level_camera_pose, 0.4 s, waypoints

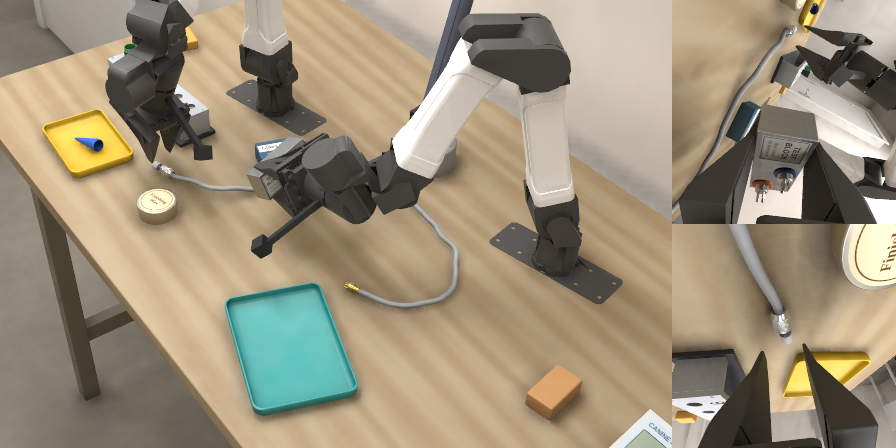R -279 972 1325, -32 91 27, -64 0 -76, 36. L -97 927 1194, -54 25 81, -33 -94 7, 45. Camera 1013, 1 65 76, 100 -1 0
R430743581468591527436500424036 L476732549446525581467406507045

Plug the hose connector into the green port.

R429746581467591526437499422030 L476732549446525580467406507035
